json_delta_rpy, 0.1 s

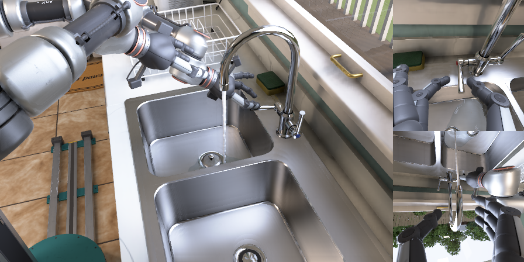R 628 -140 1227, 74 24 -63, -31 95 0, 65, tips 0 -42 145, 23 40 146, 0 40 147, -23 40 146. L 826 -32 1007, 82 -16 -55, -19 -98 0, 31, tips 0 25 146, 23 -94 136, 0 -24 147, -23 -94 136. Camera 488 -834 1660, 14 73 -67, 97 -24 -6

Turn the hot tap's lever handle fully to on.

{"right": {"grip": 0.52}, "left": {"position": {"x": -8.4, "y": 10.1, "z": 10.5}, "grip": 0.59, "ring": {"ring_x": 0.0, "ring_y": -1.9, "ring_z": -1.5}}}
